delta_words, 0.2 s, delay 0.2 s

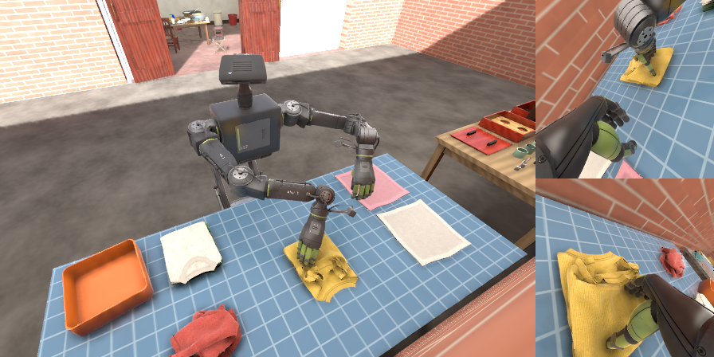R 168 803 476, 0 100 -1, -39 -1 -92, 91, tips 15 -6 124, 21 100 125, 4 100 125, -12 99 121, -27 97 106. L 348 705 686, 0 100 0, 12 0 99, 35, tips 15 -22 125, 21 -72 126, 4 -72 126, -12 -73 121, -28 -74 109. Base. Camera 1607, 0 68 74, 100 0 0

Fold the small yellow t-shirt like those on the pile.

R left 3 down 2 away 5 ccw 9 close 2t500501500i500500501m501498500r500500500l499503498 L right 0 open 1t500500500i500500500m500499500r500500500l500500500 B500500500
